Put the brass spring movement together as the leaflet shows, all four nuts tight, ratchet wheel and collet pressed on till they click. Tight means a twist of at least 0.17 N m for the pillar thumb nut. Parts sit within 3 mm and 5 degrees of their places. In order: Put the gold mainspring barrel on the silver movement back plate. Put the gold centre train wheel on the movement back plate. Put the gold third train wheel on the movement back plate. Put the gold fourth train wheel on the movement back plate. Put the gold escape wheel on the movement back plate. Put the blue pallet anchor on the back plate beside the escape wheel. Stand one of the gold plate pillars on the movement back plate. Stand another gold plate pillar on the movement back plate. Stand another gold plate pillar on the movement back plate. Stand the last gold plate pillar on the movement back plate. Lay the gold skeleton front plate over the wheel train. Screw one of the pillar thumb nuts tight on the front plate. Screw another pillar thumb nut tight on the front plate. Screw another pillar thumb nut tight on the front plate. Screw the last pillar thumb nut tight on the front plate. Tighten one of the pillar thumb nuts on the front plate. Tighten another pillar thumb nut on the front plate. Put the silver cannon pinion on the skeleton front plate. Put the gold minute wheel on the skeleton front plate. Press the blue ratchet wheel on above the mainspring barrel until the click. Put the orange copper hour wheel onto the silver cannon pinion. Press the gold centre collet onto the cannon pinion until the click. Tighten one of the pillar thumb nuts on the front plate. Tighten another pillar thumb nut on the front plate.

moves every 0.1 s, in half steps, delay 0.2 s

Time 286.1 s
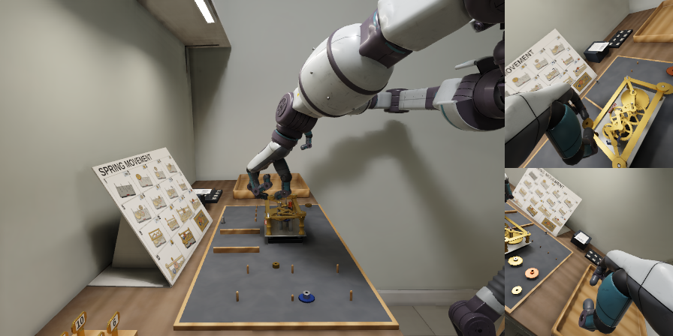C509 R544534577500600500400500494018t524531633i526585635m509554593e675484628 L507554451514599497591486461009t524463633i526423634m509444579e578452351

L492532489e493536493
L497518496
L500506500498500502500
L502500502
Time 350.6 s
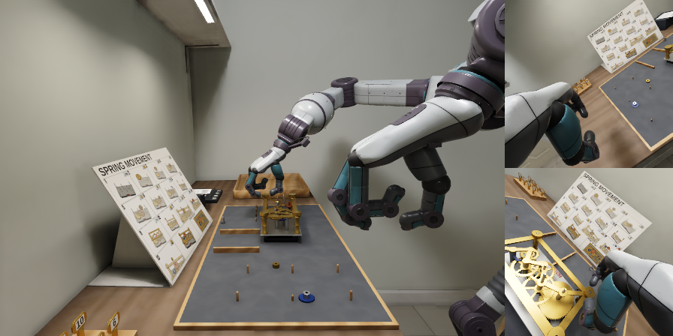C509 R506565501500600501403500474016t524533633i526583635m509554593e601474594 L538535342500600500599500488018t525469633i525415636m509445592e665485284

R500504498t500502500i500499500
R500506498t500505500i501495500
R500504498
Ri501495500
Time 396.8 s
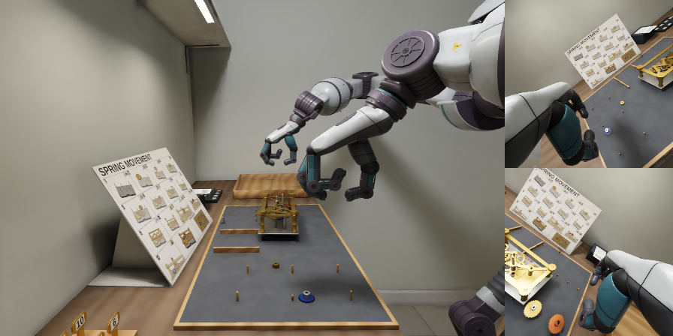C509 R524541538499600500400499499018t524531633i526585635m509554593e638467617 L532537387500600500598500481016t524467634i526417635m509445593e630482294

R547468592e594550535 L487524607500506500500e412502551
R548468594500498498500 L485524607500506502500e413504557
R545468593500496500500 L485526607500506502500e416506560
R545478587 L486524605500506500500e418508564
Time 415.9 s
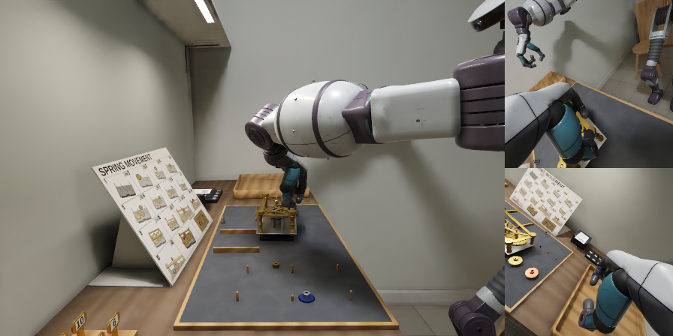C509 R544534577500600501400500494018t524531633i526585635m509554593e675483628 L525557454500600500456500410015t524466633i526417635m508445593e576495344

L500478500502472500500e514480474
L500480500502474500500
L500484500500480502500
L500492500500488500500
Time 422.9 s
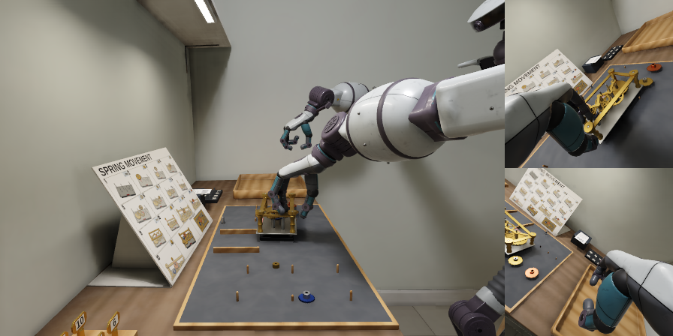C509 R544534577500600501400500494018t524531633i526585635m509554593e675483628 L524561453490599506585512449035t521470653i529415655m506414654e587490327

Lt500496500i500506500m500505500
L500502500t500496500i500506500m500505500
Lt500496500i500507500m500505500
Lt500496500i500503499m500505500
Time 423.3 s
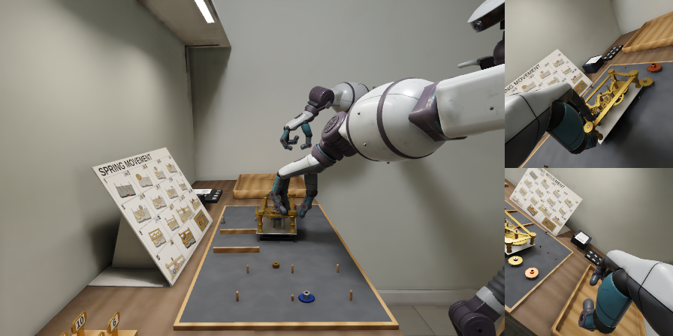C509 R544534577500600501400500494018t524531633i526585635m509554593e675483628 L524560453490599506585512449024t521465653i529421655m506420654e587490327

Lt500496500m500505500
Lt500501500m500505500
Lt500494498i500507498m500502499
Lt502480493i500516495m500506497
Lt504467488i500523492m500510495
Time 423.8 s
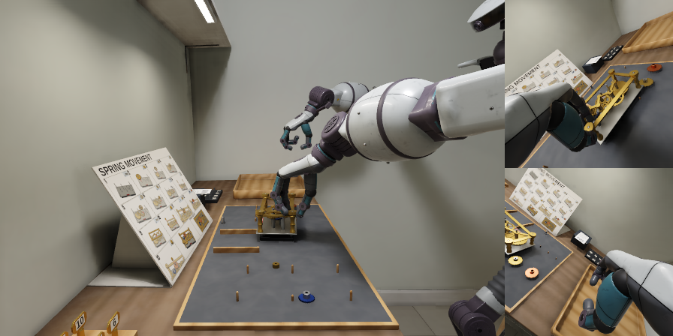C509 R544534577500600501400500494018t524531633i526585635m509554593e675483628 L524560453489599506585512449019t521463653i530423655m506425655e587490327

Lt504465486i499525490m501511495
hold
Li498525490m501511495
hold
Lt505466486
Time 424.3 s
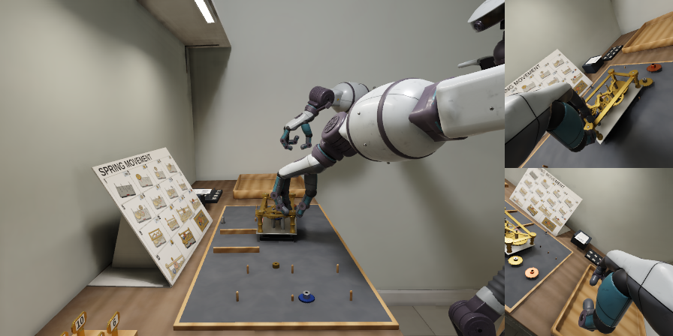C509 R544534577500600501400500494018t524531633i526585635m509554593e675483628 L524560453490599506585512449013t521459652i529425655m505426654e587490327

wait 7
L498502498500512500500
L498500498500522502500e507486491
L500500498500516502500
hold
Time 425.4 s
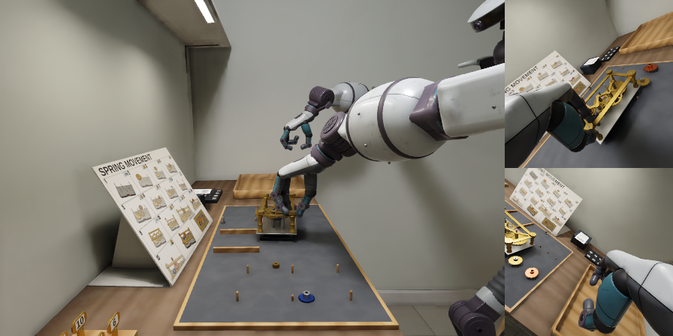C509 R544534577500600501400500494018t524531633i526585635m509554593e675483628 L524560453490599507581512442013t522460653i529425655m505427654e588489326

hold
L500502498500512498500
L498502498500522498500
L498502498502516500500
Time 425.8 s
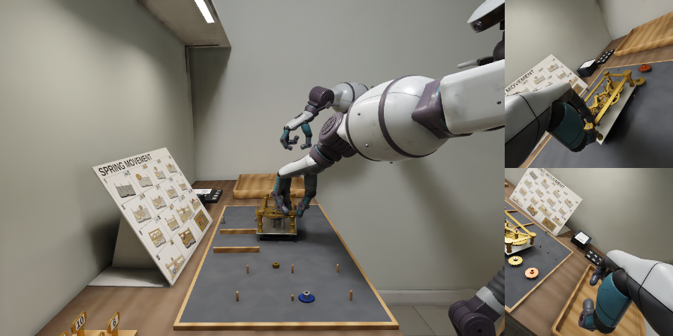C509 R544534577500600501400500494018t524531633i526585635m509554593e675483628 L524560453490599507577512438013t523459652i529424655m505427654e589488326

hold
hold
Lt500467486i500527489m501509496
L500500500500502500500
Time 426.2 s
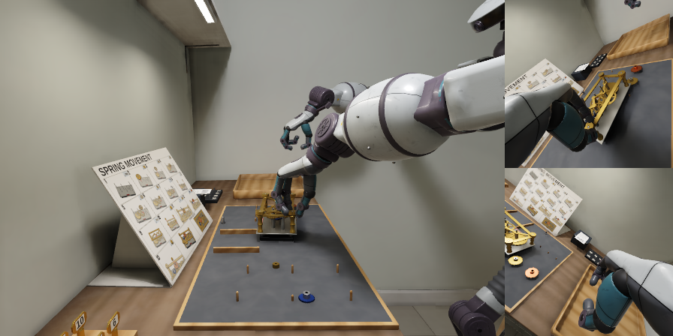C509 R544534577500600501400500494018t524531633i526585635m509554593e675483628 L524561453491599509573512432013t524459653i529424655m505428653e589487325

L500502500500512500500
L500502500500522500500
L500500500500516500500
Lt498467486
hold
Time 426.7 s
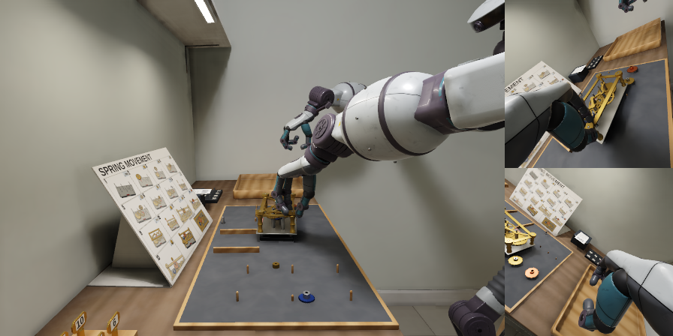C509 R544534577500600501400500494018t524531633i526585635m509554593e675483628 L523561453492599509566512426013t526459652i528424655m505428653e589485325

hold
L500502500500514500500t496467486e500484500
L500502500500524500500
L500500500500518500500
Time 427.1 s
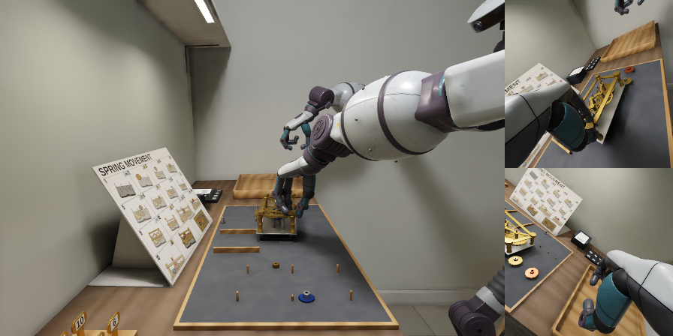C509 R544534577500600501400500494018t524531633i526585635m509554593e675483628 L523560453492599510563512423013t526459652i528423655m505429653e589484325

hold
Lt493467486i502529488m501506497
hold
L502502502500506500500
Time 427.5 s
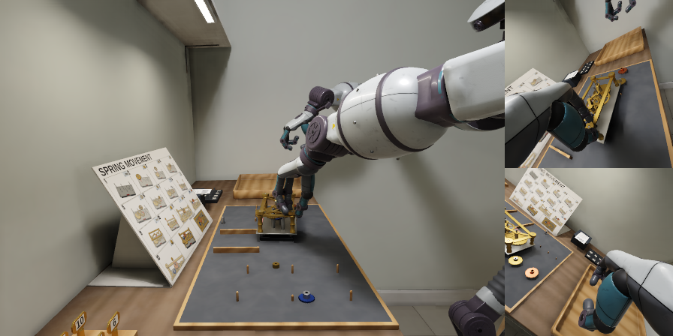C509 R544534577500600501400500494018t524531633i526585635m509554593e675483628 L523560453492599510558513419013t527459652i528423656m506430653e589482325

L505502503500516498500t490467486i500528488m500505498
L505502503500524498500
L505502505500522498500
Lt501471488i499531487m500503498
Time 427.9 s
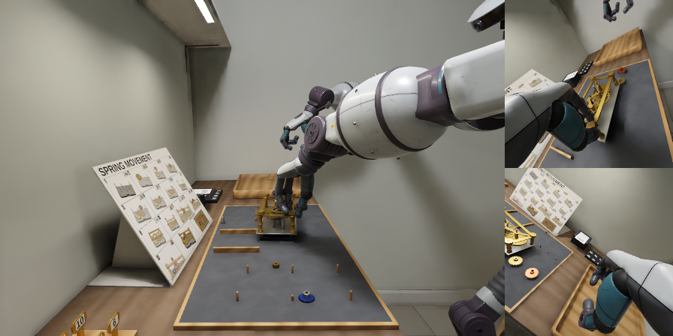C509 R544534577500600501400500494018t524531633i526585635m509554593e675483628 L522560452492599510553513416010t518457652i530421656m506433651e589482325

Lt514478491i497527489m501507497
Lt513484494i496521491m501511496
L507506493500502498500t513487496i496515495m501510497
L503508494498512498500t513489497i500512496
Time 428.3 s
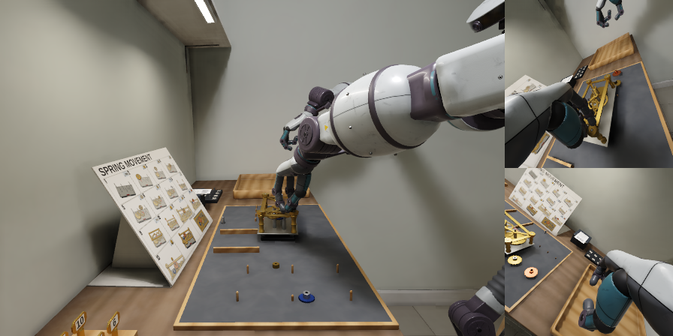C509 R544534578500600500400500494018t524531633i526585635m509554593e675483628 L522560454493599511548513413000t510441646i531434652m506429653e588481326

L502510500498520498500t510491497e493504507
L502510500500516498500t509490496i498512494m500511495e493504509
Li499513494e498504502
Lt510488495m500511495
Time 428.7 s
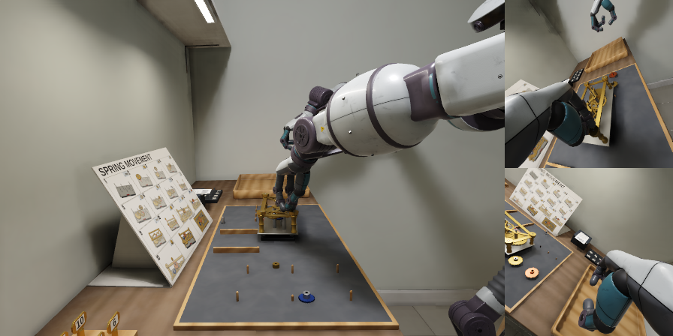C509 R544534577500600501400500494018t524531633i526585635m509554593e675483628 L522559454495599512539513409000t514439646i530438652m506428654e588481327

Li500513494
Lt506517507i500489503m500499500
Lt505521507i500485503m500495500
Lt505524507i500482503m500492500
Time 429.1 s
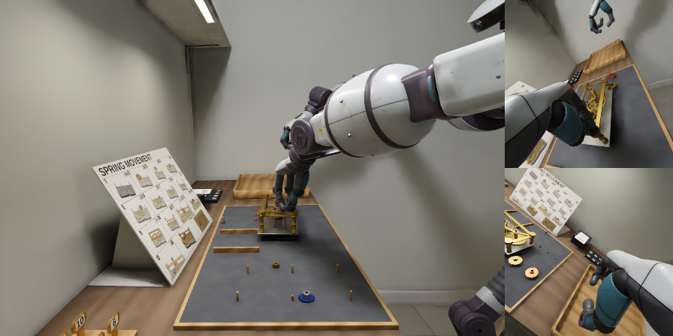C509 R544534577500600501400500494018t524531633i526585635m509554593e675483628 L522559454495599512539513409000t515439646i530439652m505429654e588481327

Lt506532507i500482503m500491500
L506512497498500498500t508539506i500489500m500490500
Lt510542506i500493500
Lt513537504
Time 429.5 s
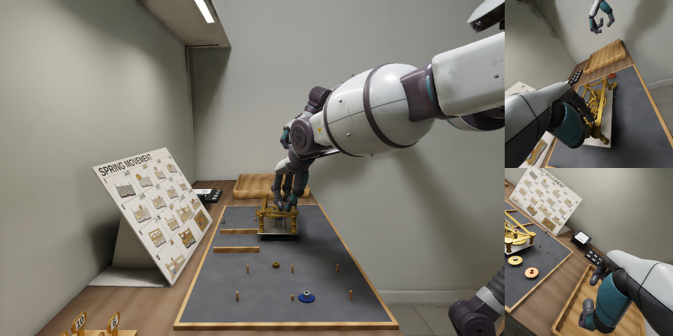C509 R544534577500600501400500494018t524531633i526585635m509554593e675483628 L521559454494599512539513409014t514453649i530418655m505418655e587481327

L504510497t508517501
Lt499492500
Lt496484500
Lt496485500
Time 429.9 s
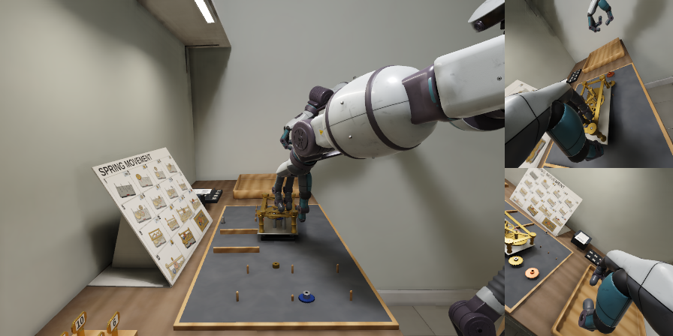C509 R544534577500600501400500494018t524531633i526585635m509554593e675483628 L523560453495599511539512409050t526485653i530415654m505414654e588482327

Lt498492500
hold
hold
hold
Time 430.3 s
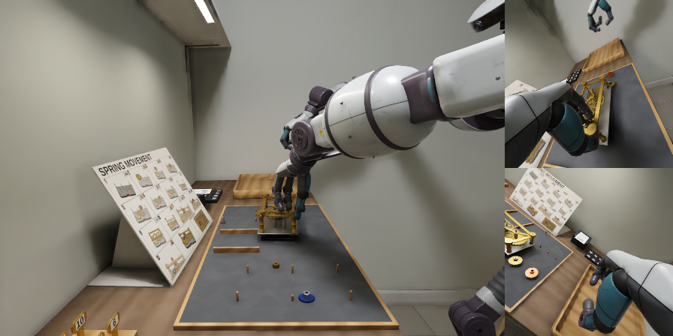C509 R544534577500600501400500494018t524531633i526585635m509554593e675483628 L522560454495599511539512409035t522470653i530415654m505414654e587482327

L500488500i500499500m500499500
L500474500
L501454504
L498442512500498500500
L486452544497488496500e473456540
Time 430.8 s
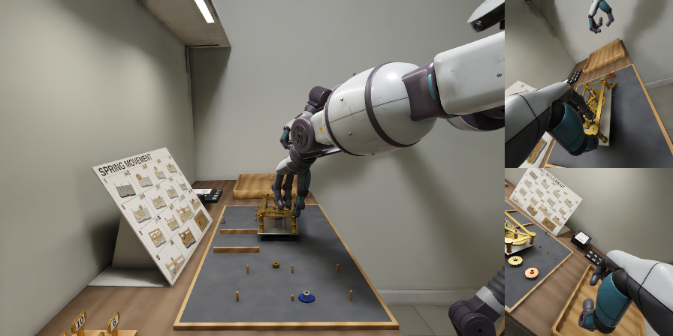C509 R544534577500600501400500494018t524531633i526585635m509554593e675483628 L523556454495599511539512409036t522470653i530414655m505414654e588480327

L475474580493478493500
L468490603493474493500
L467502610493474495500e440470605
L467500608491472495500e443470615
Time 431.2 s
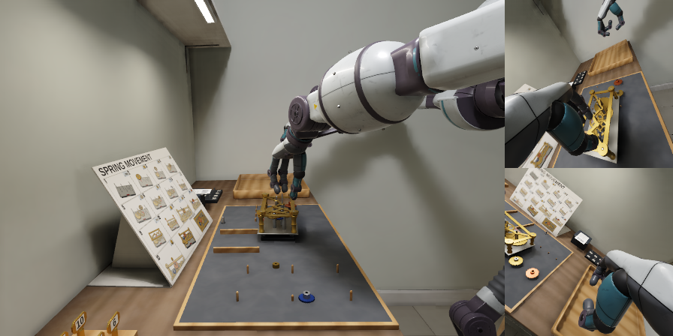C509 R545534577500600501400500494018t524531633i526585635m509554593e675483628 L519548465498600508549508413036t522470653i530414655m505414654e579472340

L470498605492472497500e449474622
L468496605492472497500e456480621
L470502601492474497500e463484624
L476514586494478499500
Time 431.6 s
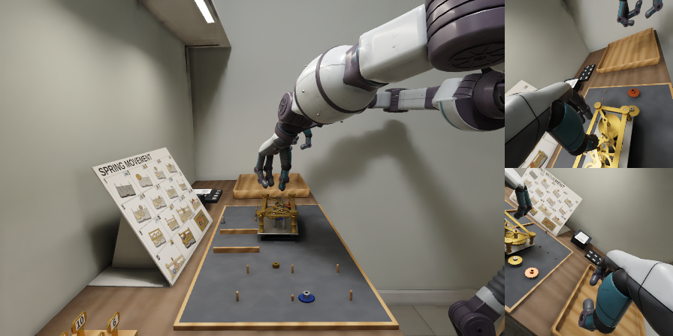C509 R544534577500600501400500494018t524531633i526585635m509554593e675483628 L513548488501600502566501424036t522470653i530414655m505413654e568466366

L481522563496484501500
L490532530498490502500
L497528506
L500516498500500502500
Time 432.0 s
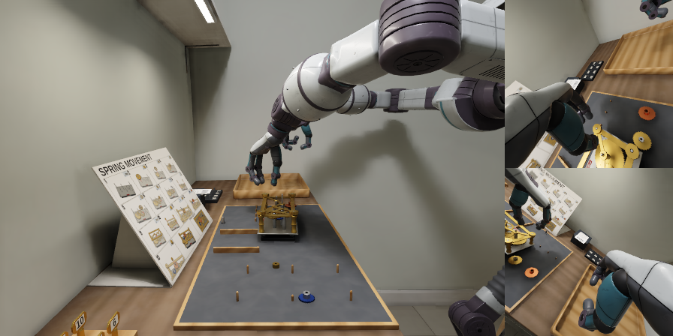C509 R544534578500600501400500494018t524531633i526585635m509554593e675483628 L508551504504600498576496435036t522470653i530414655m505413654e564467383

L500506498
hold
hold
hold
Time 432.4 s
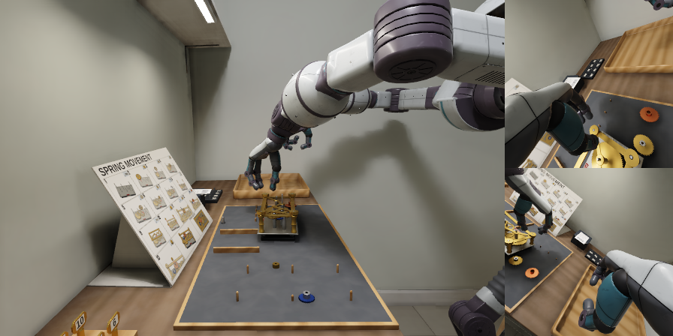C509 R544534577500600501400500494018t524531633i526585635m509554593e675483628 L508554504503600498576497435036t522470653i530414655m505413654e563469383

hold
hold
hold
hold
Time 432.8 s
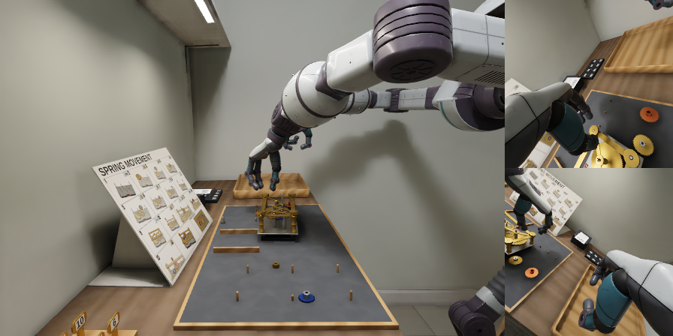C509 R544534577500600501400500494018t524531633i526585635m509554593e675483628 L508554504502600498576497435036t522470653i530414655m505413654e563469383

L500510500
L500520500
L500526500e499506504
L500524500e499506504
L500520500
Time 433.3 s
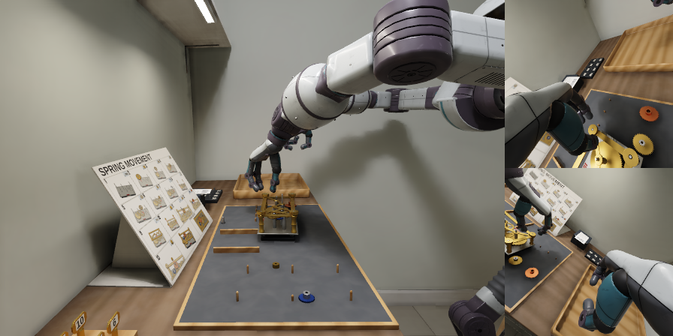C509 R544534577500600501400500494018t524531633i526585635m509554593e675483628 L508557504503600498576497435036t522470653i530414655m505413654e563470383

L500514500
L500508500
hold
Lt500501500
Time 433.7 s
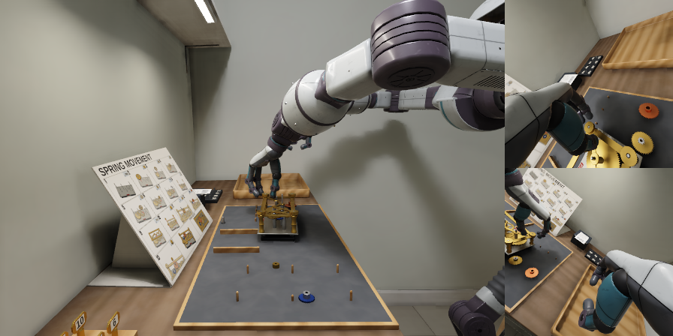C509 R544534577500600501400500494018t524531633i526585635m509554593e675483628 L508560504502600498576497435036t522470653i530414655m505413654e563472384

hold
Lt500501500
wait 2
Lt500497500i500503500m500504500
Lt500495500i500505500m500505500
Lm500505500
Lt500495500i500505500m500505500
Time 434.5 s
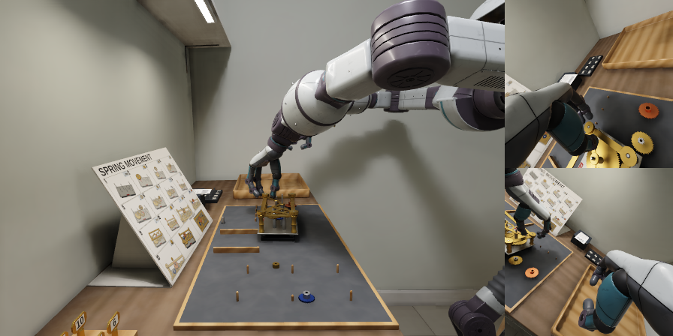C509 R544534577500600501400500494018t524531633i526585635m509554593e675483628 L508560504503600498576496435032t521469653i530416655m505416654e563472384

Lt500495500i500505500m500505500
Lt500495500i500505500m500505500
Lt500494500i500500499m500505500
Lt500493500i500499500m500505500
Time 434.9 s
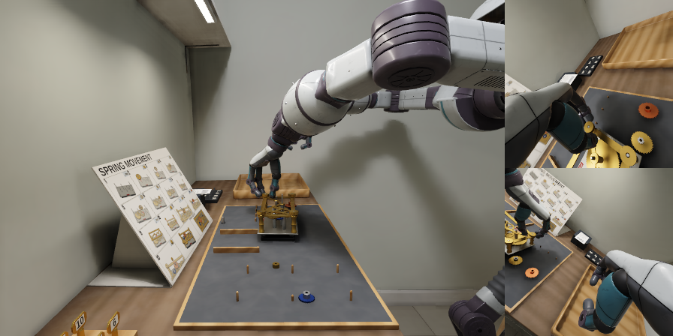C509 R544534577500600501400500494018t524531633i526585635m509554593e675483628 L508560504503600498576496435024t521466654i530421655m505422654e563472384

Lt501492499m500505500
Lt501491499m501500500
Lt500492499
Lt501491497i500505498m501504498
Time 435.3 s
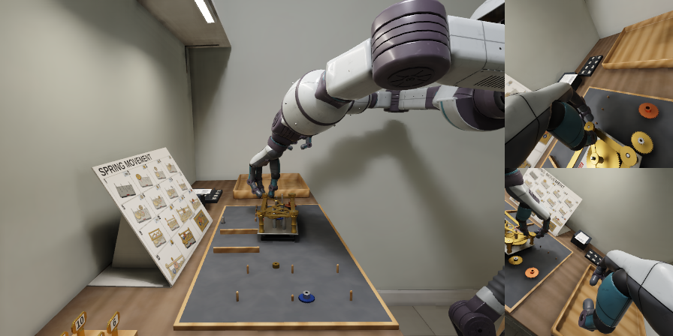C509 R544534577500600501400500494018t524531633i526585635m509554593e675483628 L508560504503600498576496435018t521461654i530420655m506425655e563472384

Lt502478492i500515495m500510496
Lt504466486i499522492m500515494
Lt504463485i499523492m501515494
Lt504464485
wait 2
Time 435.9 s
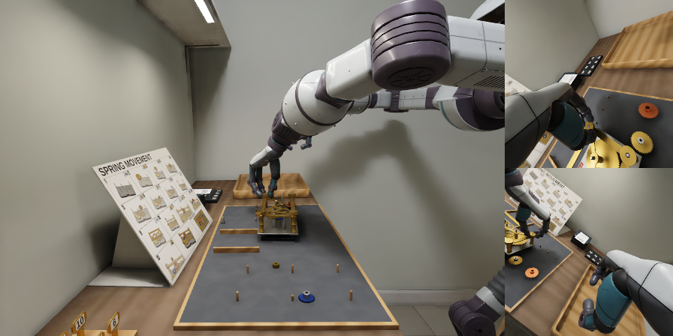C509 R544534577500600501400500494018t524531633i526585635m509554593e675483628 L508560504502600498576497435013t522459653i530423654m506427655e563472384

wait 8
L500504500500522500500
L498502500500542500500
L498502500502532500500
hold
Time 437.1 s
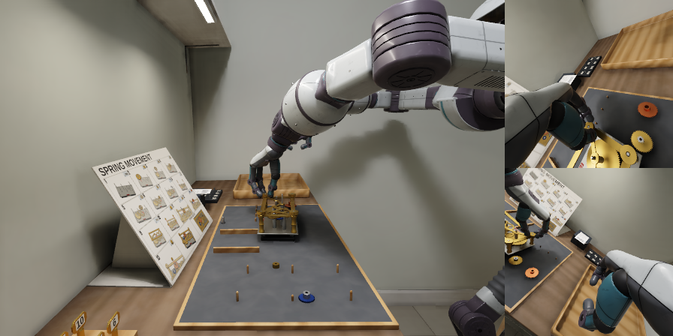C509 R544534577500600501400500494018t524531633i526585635m509554593e675483628 L508560504502600497569497428013t524459653i530423654m506427655e563473382

Lt499464485
L500502502500502500500
hold
hold
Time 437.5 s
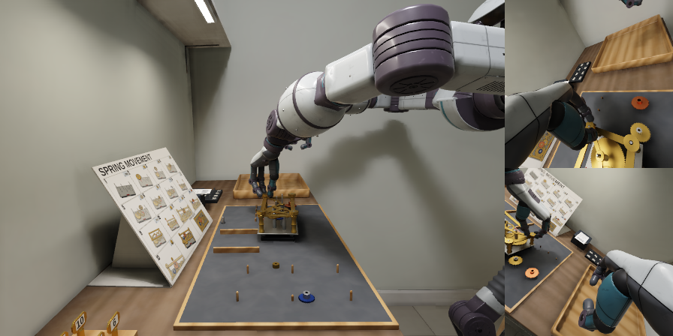C509 R544534577500600501400500494018t524531633i526585635m509554593e675483628 L508560504502600497562497421013t525458653i530423654m506428655e563475381

L500502502500512500500
L500502502500522500500e500510498
L500502502500516500500
Lt498465485
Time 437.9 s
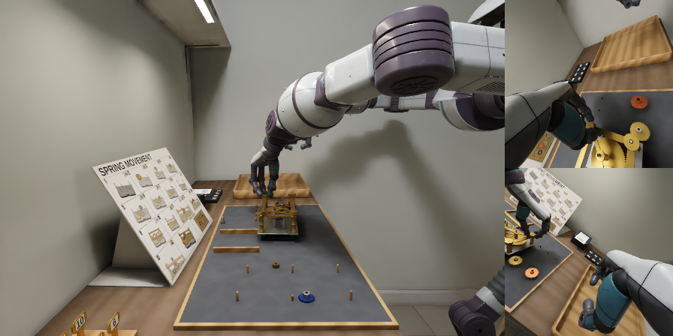C509 R544534577500600501400500494018t524531633i526585635m509554593e675483628 L508560504502600497557497418012t525458653i530422654m506429654e563476381

hold
hold
L500502502500510500500
L500502502500516500500t496465485
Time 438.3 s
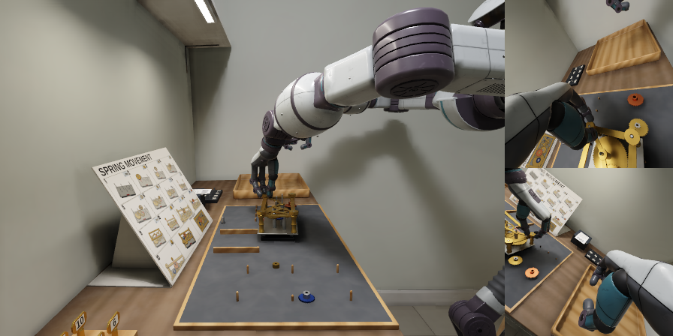C509 R544534577500600501400500494018t524531633i526585635m509554593e675483628 L508560504502600497553496415012t525458653i530422654m506429654e563476381

L500502502502512500500
hold
hold
Lt497473490i500517494m500508496
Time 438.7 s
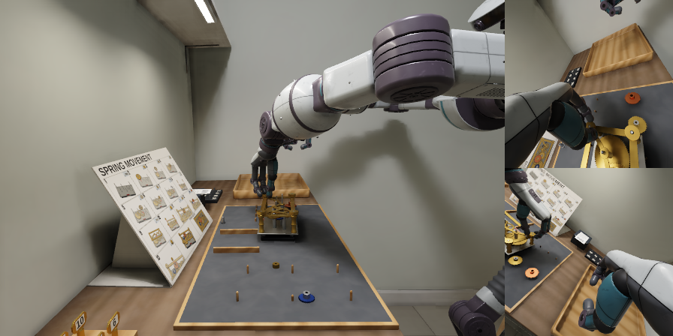C509 R544534577500600501400500494018t524531633i526585635m509554593e675483628 L507560504502600497547497412012t525458653i530422654m506430654e563478380

Lt498491497i500506498m500503498
Lt500501500i500499500m500499500
hold
Lt500501500i499499500m501499500
Lm501499500
L502504502t499502500i500497500m500497500
Lt498506500i500493500m500491500
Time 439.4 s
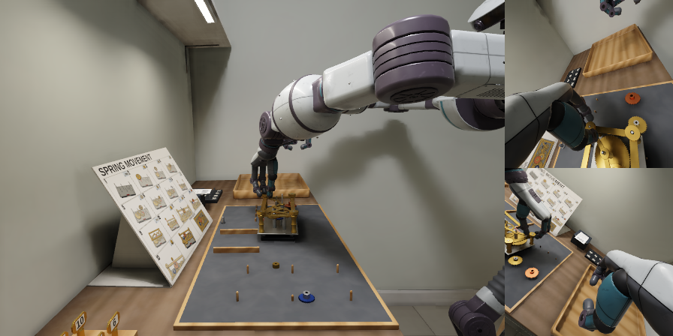C509 R544534577500600501400500494018t524531633i526585635m509554593e675483628 L507560504502600497547497412017t526461653i530420655m506427655e563478380

Lt496510499i500491500m500486499
Lt495511499i500494500m500487499
Lt495509500i500499500m500494500
Lt496506500m500500501
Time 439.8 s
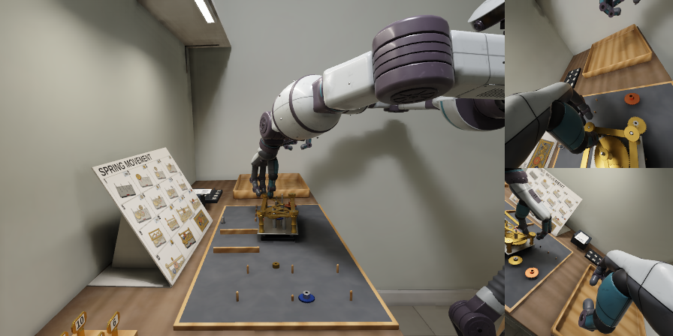C509 R544534577500600501400500494018t524531633i526585635m509554593e675483628 L508560504502600497546497411035t523469653i530412655m506415654e563479381

Li500503500
hold
Lt500501501
Lt500500501
